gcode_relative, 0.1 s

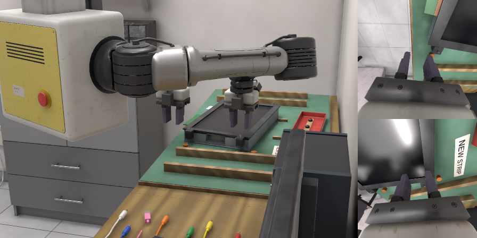R 522 -176 92, 0 0 -100, 28 -96 0, 34. L 408 3 99, 0 0 -100, 29 -96 0, 33. Base. Camera -688 -1013 586, 70 64 -31, 67 -74 -2

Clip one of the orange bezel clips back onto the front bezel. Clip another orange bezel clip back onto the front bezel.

T1 G91 G1 X-9.8 Y-18.3 Z-1.8
T2 G91 G1 X-1.6 Y-11.5 Z-4.5
